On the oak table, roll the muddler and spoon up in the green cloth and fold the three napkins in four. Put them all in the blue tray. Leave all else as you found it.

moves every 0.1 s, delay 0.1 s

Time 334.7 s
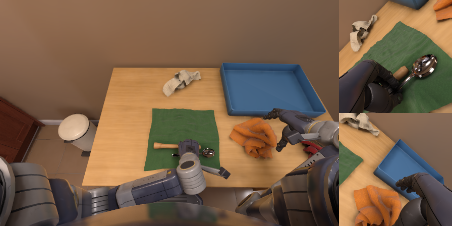C560 R590622301500600500500500600096t515488623i521606624m504606625r487607622l472604602e563631241 L522662291500600500487500401000t515460624i521445625m504445625r488444622l472443609e445632246 E500560

Lt500505500i500496500m500494500r500497500l500496500
L499500500i500497500
Lm500495500
hold
Lt500503500i500497500m501495501r500497500l500497500
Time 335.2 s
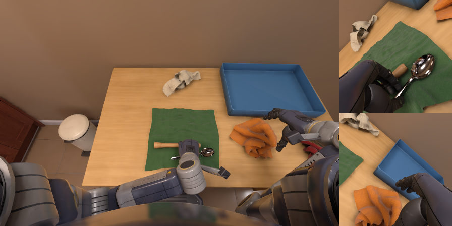C560 R590622301500600500500500600096t515488623i521606624m504606625r487607622l472604602e563631241 L522662292500600500487500401011t515466624i521441625m504439625r488440622l472438609e445632246 E500560

hold
Lt500504500i500496500m500495500r500495500l500495500
Li500497500m500499500
Lm499501500
hold
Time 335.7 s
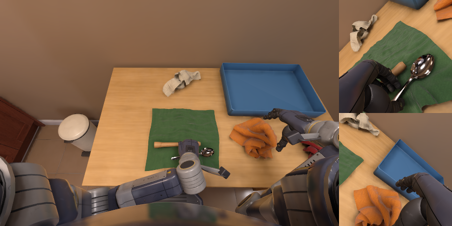C560 R590622301500600500500500600096t515488623i521606624m504606625r487607622l472604602e563631241 L522662292500600500487500401020t515470624i521436625m504434625r487435622l472433609e445632246 E500560

hold
L499496499t500501500
L499492499
L500489499
L499488499i500499500m500499500
